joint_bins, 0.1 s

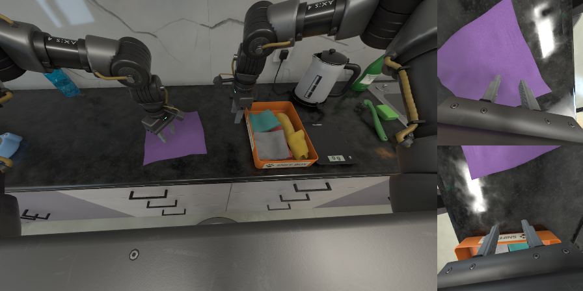R joints 113 14 -115 96 -63 23 77, 537 -94 112, -2 10 -100, 99 10 -1, 49. L joints 108 24 -113 111 -70 10 52, 488 176 63, 0 0 -100, -83 56 0, 39. Torso joints 688. Base. Head -3 56. Camera 121 -3 521, 56 -3 -83, -5 -100 0

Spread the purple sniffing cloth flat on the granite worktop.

126 119 128 121 127 128 128 121 127 134 128 128 128 127 134 97 128 128 128 128 128 128
